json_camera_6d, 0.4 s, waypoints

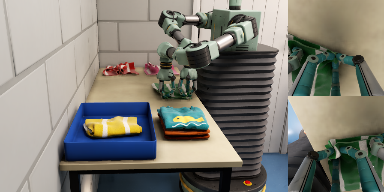R 231 -10 1583, -3 94 34, -77 -24 60, 22, tips 0 -15 147, 18 10 147, -19 10 147. L 112 -2 1565, -1 95 31, -64 23 -74, 6, tips 0 8 144, 10 -6 142, -10 -8 143. Base. Camera 506, 1 -95 -31
{"right": {"position": [0.231, -0.010, 1.583], "rotation": [-0.640, 0.240, -0.730, -0.768, -0.238, 0.595], "gripper": 0.022, "thumb": [0.000, -0.015, 0.147], "index": [0.018, 0.010, 0.147], "middle": [-0.019, 0.010, 0.147]}, "left": {"position": [0.112, -0.002, 1.565], "rotation": [0.772, 0.205, -0.602, -0.636, 0.233, -0.736], "gripper": 0.006, "thumb": [0.000, 0.008, 0.144], "index": [0.010, -0.006, 0.142], "middle": [-0.010, -0.008, 0.143]}, "base": [0.000, 0.000, 0.000]}

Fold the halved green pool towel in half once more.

{"right": {"position": [0.230, -0.007, 1.585], "rotation": [-0.641, 0.240, -0.729, -0.767, -0.240, 0.596], "gripper": 0.000, "thumb": [0.000, 0.005, 0.135], "index": [-0.008, -0.005, 0.130], "middle": [0.005, -0.003, 0.130]}, "left": {"position": [0.112, -0.001, 1.566], "rotation": [0.771, 0.203, -0.604, -0.637, 0.234, -0.734], "gripper": 0.028, "thumb": [0.000, -0.018, 0.124], "index": [-0.020, 0.011, 0.116], "middle": [0.021, 0.012, 0.115]}, "base": [0.000, 0.000, 0.000]}
